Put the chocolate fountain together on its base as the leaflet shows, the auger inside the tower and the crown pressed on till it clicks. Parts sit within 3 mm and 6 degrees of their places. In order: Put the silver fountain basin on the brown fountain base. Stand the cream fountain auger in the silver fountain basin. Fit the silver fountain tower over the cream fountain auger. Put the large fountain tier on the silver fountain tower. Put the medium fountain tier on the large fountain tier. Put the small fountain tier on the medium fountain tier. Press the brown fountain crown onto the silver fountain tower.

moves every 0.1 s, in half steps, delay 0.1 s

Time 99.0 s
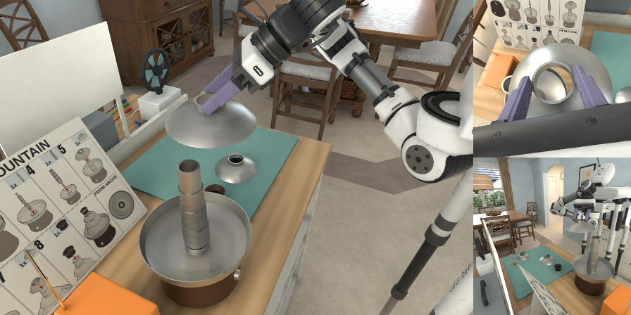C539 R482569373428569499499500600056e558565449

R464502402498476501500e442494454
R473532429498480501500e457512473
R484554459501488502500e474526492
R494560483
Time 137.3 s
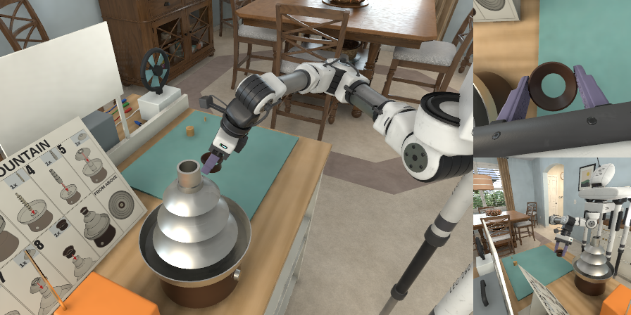C539 R480627404454588510523501597057e569595461

R496396459499492498500
R494400451500490500500
R493404443500486500500e458448470
R492408435500484500500e454452465
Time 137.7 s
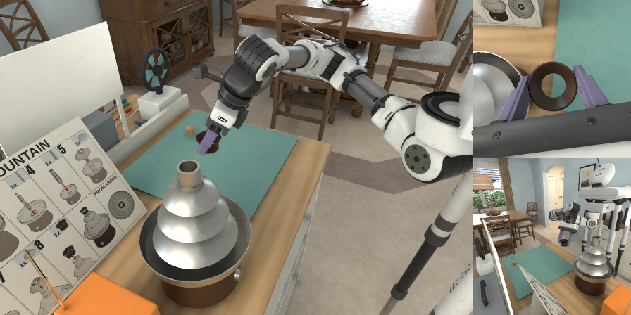C539 R479605395453588507516500599057e562583457

R491412429500484500500e453452461
R490420421500482500500
R490428415500480500500
R489438406500478500500
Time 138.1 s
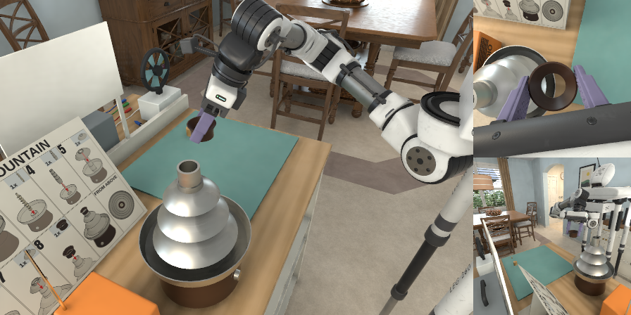C539 R477588380453588501504500600057e553573449

R489448400498476501500
R490468396498476501500
R489488400500478500500e449488444
R491510425500482500500
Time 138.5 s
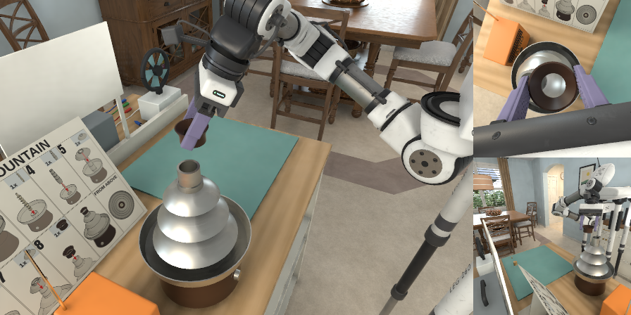C539 R475579360454588494488501599057e542565437

R493524454500488500500
R498522482
hold
hold
